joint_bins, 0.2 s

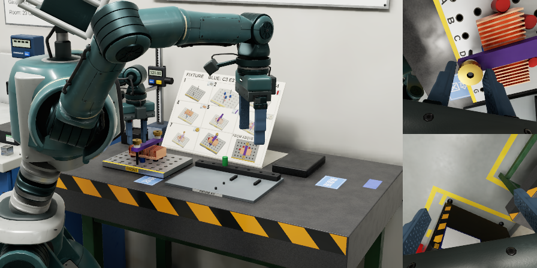R joints -20 135 31 102 -49 85 -150, 411 -305 322, 0 0 -100, 0 100 0, 110. L joints 108 114 -108 138 -96 94 134, 227 411 107, 0 0 -100, 94 33 -1, 36. Torso joints 361. Base. Camera 88 -1490 659, 17 95 -27, 98 -18 0

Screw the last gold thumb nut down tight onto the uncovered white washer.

127 127 127 129 127 126 129 255 136 130 120 129 123 129 212 84 131 128 128 128
